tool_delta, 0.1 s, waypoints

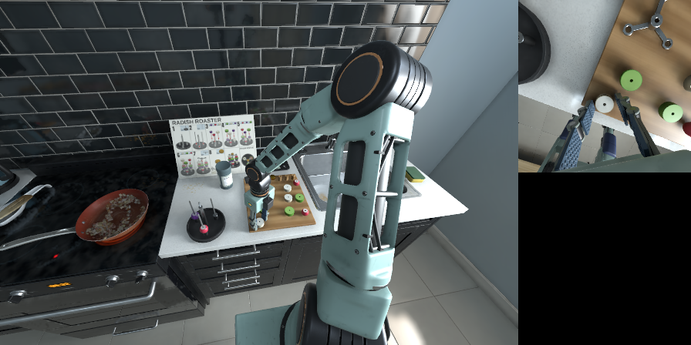R 1 635 414, 0 100 0, 68 0 73, 48. Base. Camera 670, 0 67 74, 100 0 0

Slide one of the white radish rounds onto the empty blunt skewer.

R500500500500500500483 B500501500
